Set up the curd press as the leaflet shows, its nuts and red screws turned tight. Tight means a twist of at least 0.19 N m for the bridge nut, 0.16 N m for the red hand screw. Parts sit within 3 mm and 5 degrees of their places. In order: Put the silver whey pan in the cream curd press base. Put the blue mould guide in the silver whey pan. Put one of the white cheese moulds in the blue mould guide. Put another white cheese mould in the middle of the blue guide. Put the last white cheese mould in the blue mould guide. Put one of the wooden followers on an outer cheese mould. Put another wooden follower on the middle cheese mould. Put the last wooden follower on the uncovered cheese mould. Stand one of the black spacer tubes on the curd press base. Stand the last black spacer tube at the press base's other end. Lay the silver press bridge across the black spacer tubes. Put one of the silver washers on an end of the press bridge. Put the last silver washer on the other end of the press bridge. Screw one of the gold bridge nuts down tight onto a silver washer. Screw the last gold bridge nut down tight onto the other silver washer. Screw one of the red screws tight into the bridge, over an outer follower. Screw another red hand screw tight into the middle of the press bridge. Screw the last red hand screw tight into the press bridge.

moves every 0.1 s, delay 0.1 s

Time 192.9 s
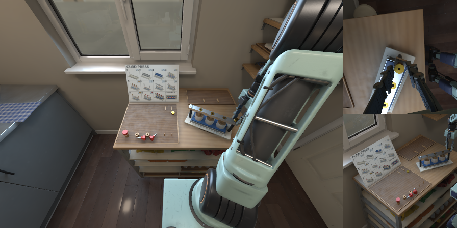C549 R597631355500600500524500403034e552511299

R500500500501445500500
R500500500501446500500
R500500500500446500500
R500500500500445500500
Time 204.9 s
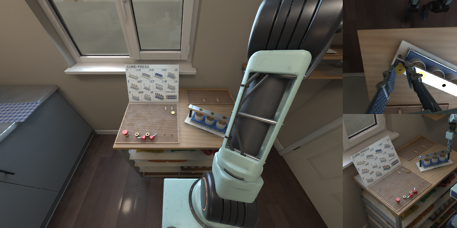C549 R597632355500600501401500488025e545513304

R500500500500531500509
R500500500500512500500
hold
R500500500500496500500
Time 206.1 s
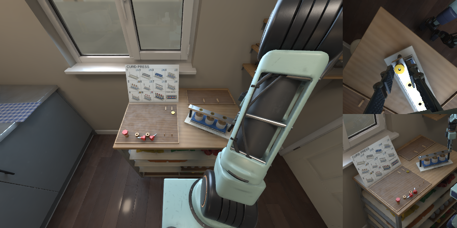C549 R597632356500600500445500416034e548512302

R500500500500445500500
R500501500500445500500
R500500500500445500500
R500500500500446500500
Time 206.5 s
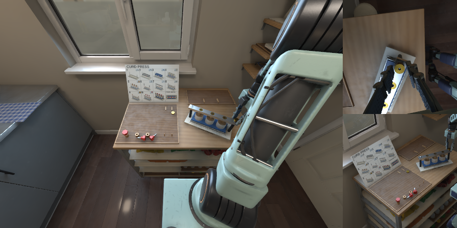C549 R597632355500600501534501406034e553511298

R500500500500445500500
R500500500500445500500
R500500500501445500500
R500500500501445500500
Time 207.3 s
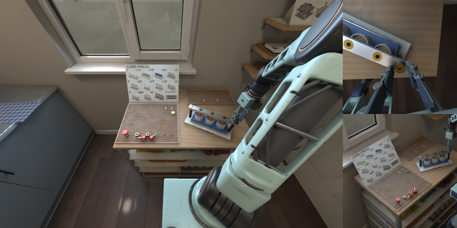C549 R597632355500600501595500532034e560511293

R500500500500446500500
R500500500501446500500
R500500500501445500500e512501491
R500500500500445499500
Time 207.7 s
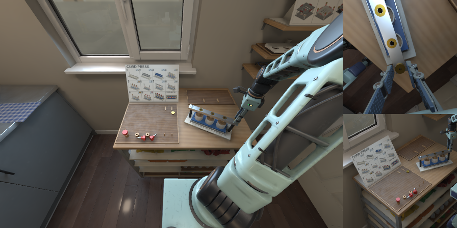C549 R597632355500600501542499591034e564512291

R500500500500445499500
R499500500500449500500
R500500500500468500500
R500500500500489500500
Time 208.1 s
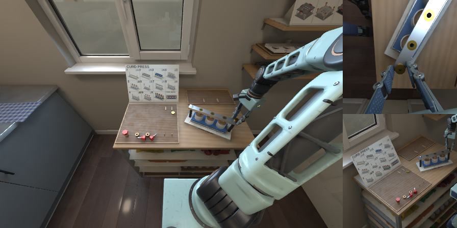C549 R597632355500600501467499595034e569512288

hold
R500500500
R501500500500501500481
hold
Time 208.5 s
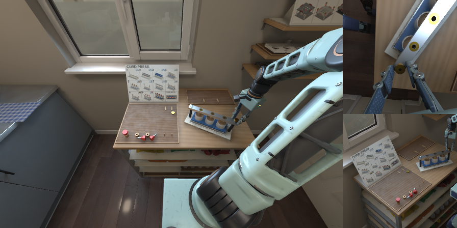C549 R597631355500600501463499593034e569512288

hold
hold
hold
hold
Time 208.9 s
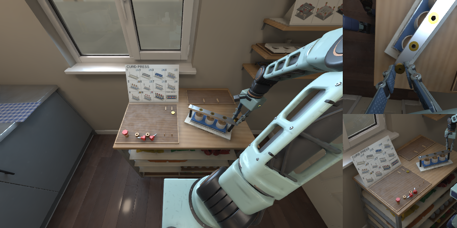C549 R597632356500600501464500593025e569513288

R500500500500523500500
R500500500500545500500
R500500499500553500500
R500500499500554501500
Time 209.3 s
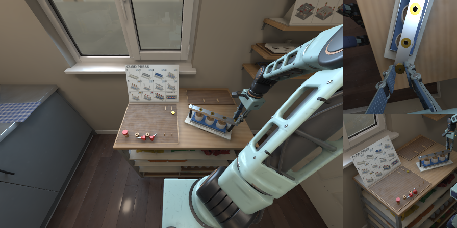C549 R597632356500600501506499600025e567512289

R500500499500554500500
R500500499500554500500
R500500499500554500500
R500500499499554500500
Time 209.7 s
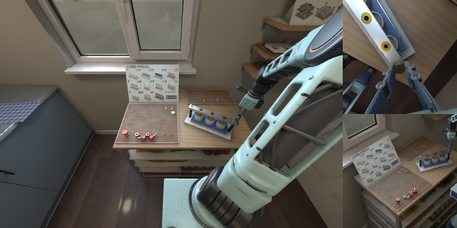C549 R597632356500600501577499564025e563511291

R500500499499554500500
R500500499500554501500
R499500499500554501500
R499500499499554501500
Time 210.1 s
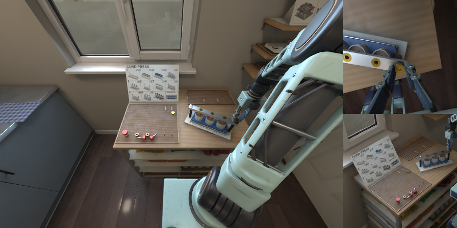C549 R597632356500600502599500487025e559511294

R499500499499554501500
R499500499500554500500
R499500499500554500500
R499500499500553501500
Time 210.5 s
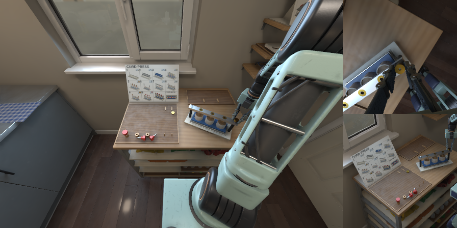C549 R597632356500600501559501419025e555511297

R499500499500555501500e494501504
R499500499500555501500
R499500499500554501500
R499500499499552500500
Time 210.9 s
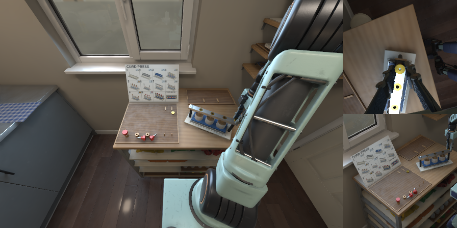C549 R597632356500600501482501402025e551511299

R499500499499542500500
R499500499500530500500
R499500499500525500500
R499500499500524500500
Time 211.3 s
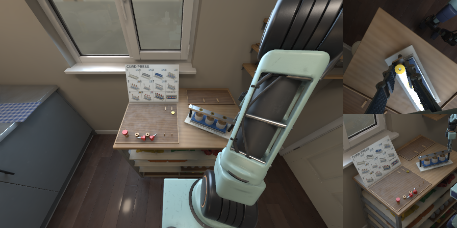C549 R597632356500600501431501428025e548512301

R499500499500524500500
R499500499500524501500
R499500499499523501500
R499500499499522500500
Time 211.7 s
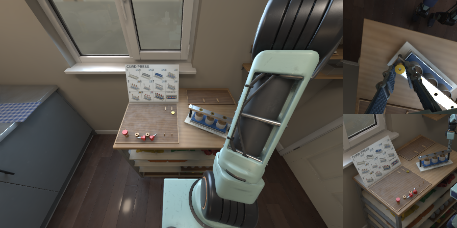C549 R597632355500600501410500457025e546512303

R499500500500517500500
R499500500500511500500
R500500499500509500500
R499500499500508500500
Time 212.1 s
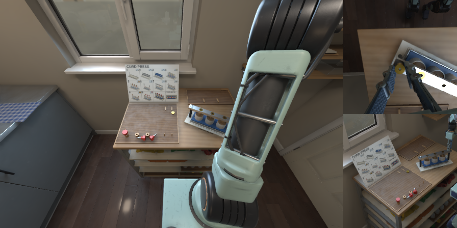C549 R597632356500600501402500478025e544513304

R499500500500508500500
R499500500499508500500
R500500500499508500500
R500500499500508501500
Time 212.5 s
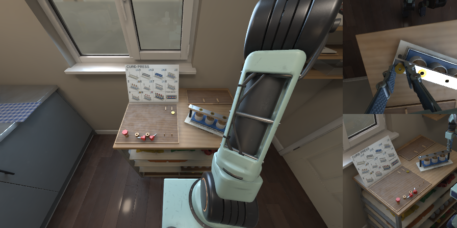C549 R597632356500600501401500490025e544513305

R500500500500499500500
hold
hold
hold
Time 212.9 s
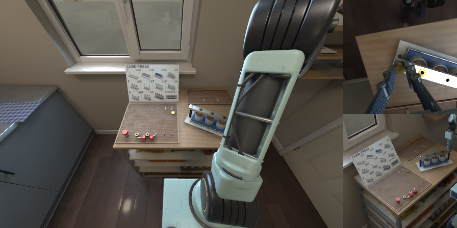C549 R597632356500600500400500491024e543513305

hold
R500500500500503500500
R500500500500508500500
R500500500500511500500
R500500500500511500500
R500500500500508500500
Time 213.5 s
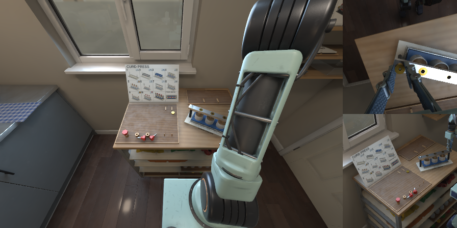C549 R597632356500600500400500499025e543514305

R500500500500505500500
R500500500500505500500
R500500500500505500500
R500500500500504500500
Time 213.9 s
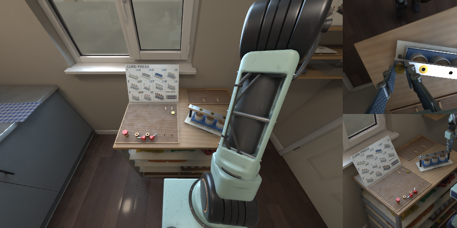C549 R597632356500600500400500508025e542514306

R500500500500504500500
R500500500500505500500
R500500500500505500500
R500500500500504500500
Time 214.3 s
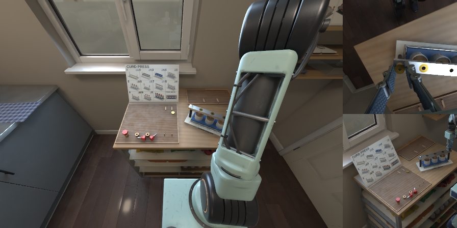C549 R597632356500600501401500513025e542514306

R500500500500504500500
R500500500500505500500
R500500500500505500500
R500500500500507500500
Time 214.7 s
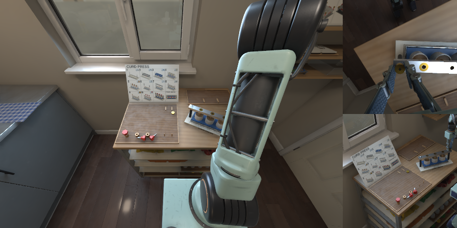C549 R597632356500600500402500518025e542514306

R500500500500510500500
R500500500500511500500
R500500500500511500500
R500500500500511500500
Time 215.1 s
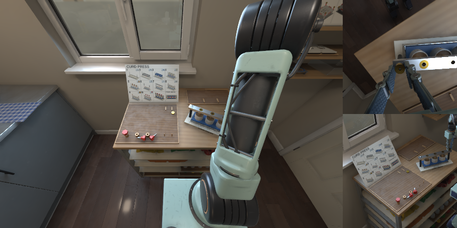C549 R597632356500600501405500530025e541514307

R500500500500511500500
R500500500500511500500
R500500500500510500500
R500500500500510499500
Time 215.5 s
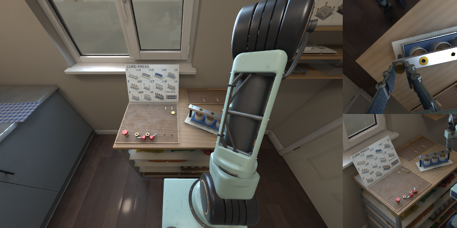C549 R597632356500600501411500545025e540515308

R500500499500510499500
R500500499500506500500
hold
hold
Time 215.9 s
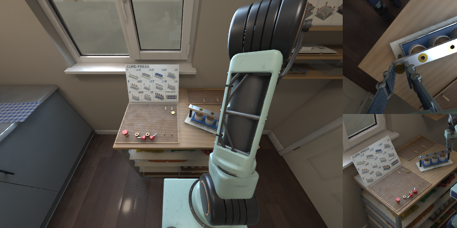C549 R597632356501600501417500555025e539515308

R500500500500501500513
hold
hold
hold
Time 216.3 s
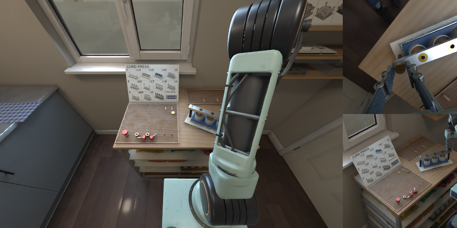C549 R597632356501600501417500556037e539515308

hold
hold
R498488501500495500500
R493478503500490500506
R480479508500484500500
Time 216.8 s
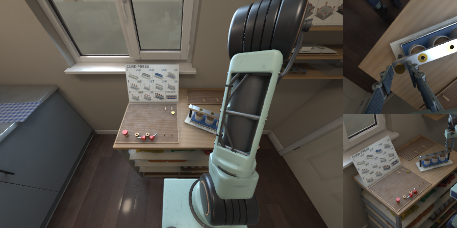C549 R597630356500600501416500554038e538514307

R468486514500479500500
R469492514499470500500
R477495510499463500500
R480497508500460500500
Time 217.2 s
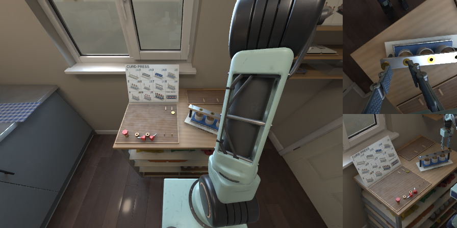C549 R586623360501600501403501524044e535511302

R479497509500459501500
R475496510500459501500
R473495512500459500500
R470495513500459500500
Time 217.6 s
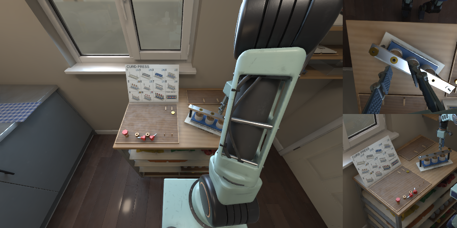C549 R576621364500600501407501464044e535509299

R467495514500459500500
R467495514500460500500
R466495515500459500500
R467495515499459500500
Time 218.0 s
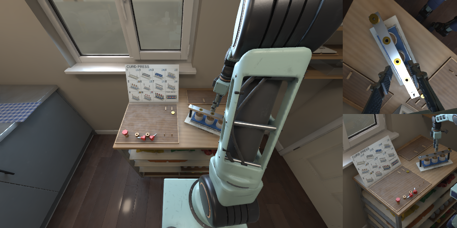C549 R562619370501600501445501416044e533509297

R466495515499459501500
R468497514500459501500
R470499513500459501500
R472501512500460500500
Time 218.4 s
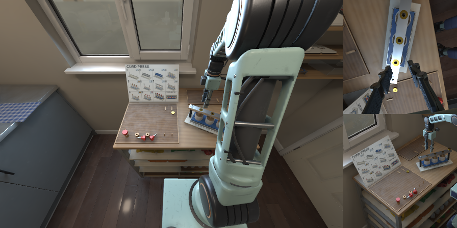C549 R548617377501600500504500400044e532509299

R474502512500460500500
R475504510500459500500
R477506510500460501500
R474509511500459501500
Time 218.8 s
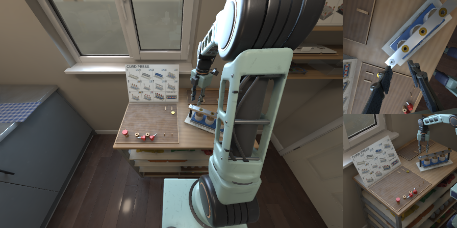C549 R536618382501600500561500421044e531511302

R472513512500459500500
R470516513500459500500
R471519513500460500500
R472523512500459501500
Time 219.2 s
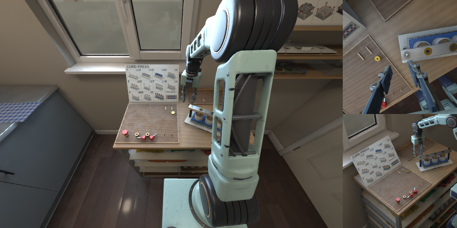C549 R525623387501600500596499471044e530515308

R474525511500459501500
R478527510500459500500
R479528509501460500500
R479530508501459501500
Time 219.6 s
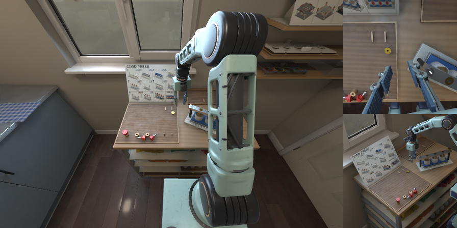C549 R513634392501600500595499532044e529521317

R480529508500460501500
R483527508500462500500
R485525506501466500500
R490521504501479500500
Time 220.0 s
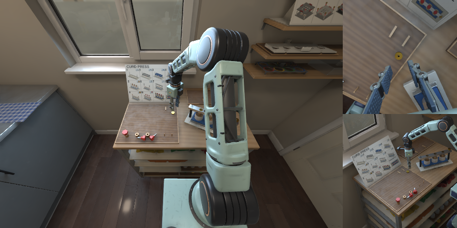C549 R505647395501600500560500580044e529530325

R496517502500492500500
R498510501
hold
hold
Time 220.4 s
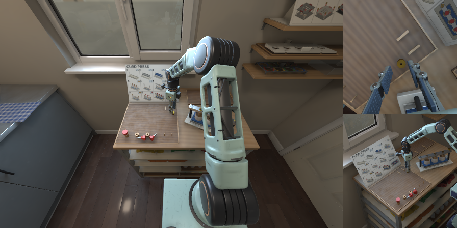C549 R502654396501600500543500590044e529534329

hold
R502508501
R503517502
R502519502
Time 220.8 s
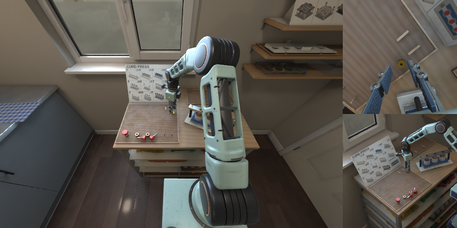C549 R502655397501600500543499590044e529535330

R501516501
R500508500
R500503500
hold
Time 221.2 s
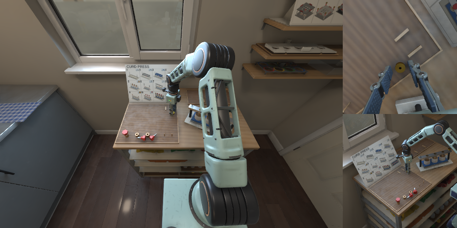C549 R503662397500600500543500590044e529538332

R500500500500500500473
hold
hold
hold
hold
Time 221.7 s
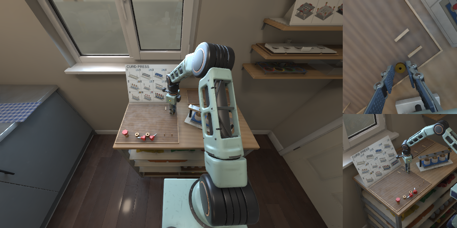C549 R503662397500600500543500590026e529538332

hold
hold
hold
R502488499500496500500
R506474498500491500500
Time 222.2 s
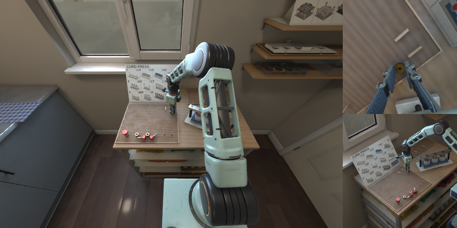C549 R503662397501600500543500590025e529538332

R513461496501482500500
R519456492500473500500
R525454491499469500500
R529455489499468500500
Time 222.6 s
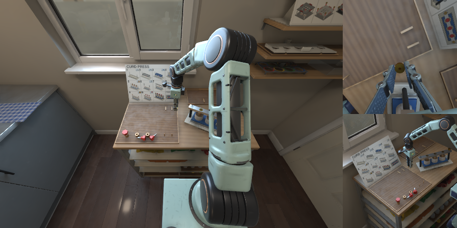C549 R509644395500600502512498599025e535529325

R533459488499468500500
R536461487499467499500
R537466486499469499500
R535473487499472500500
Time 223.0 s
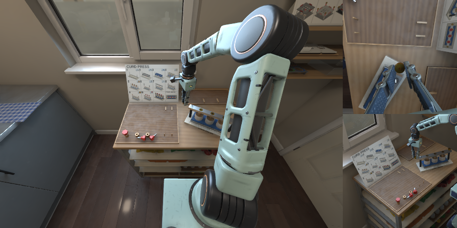C549 R524627389501600502464499593025e545520314

R524488491499481500500
R512502496499491500500
R503505500500497499500
R501502500
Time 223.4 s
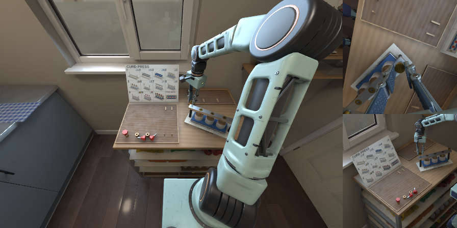C549 R533623386500600501443499582025e551516307

R500500499500500500500
hold
hold
R501502501
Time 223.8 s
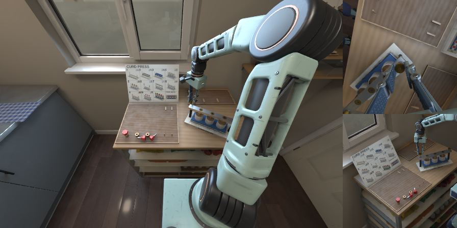C549 R533623386500600501443499582025e551516307

R502504501
R502505501
R502505501
R502505501
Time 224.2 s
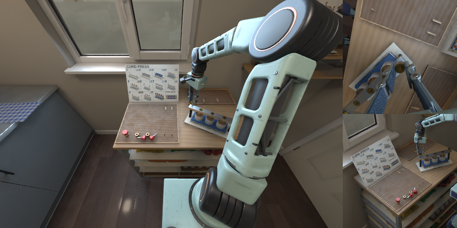C549 R533625386500600501443499582025e552517308

R502505501
R502505501
R502505501
R502505501
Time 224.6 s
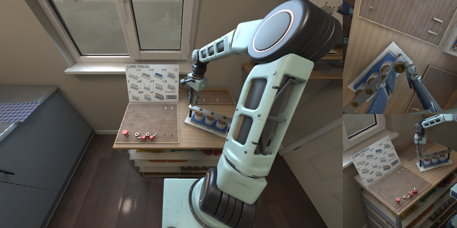C549 R534627387500600501443499582025e552518309

R501505500
R500505500
R500500500
hold
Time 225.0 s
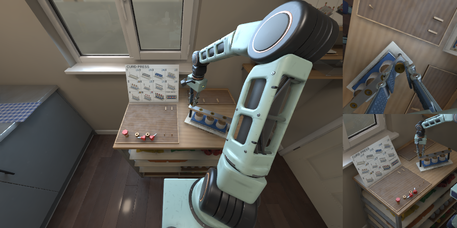C549 R535628387500600502443499582025e552518310

hold
hold
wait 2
R500497500
R500495499
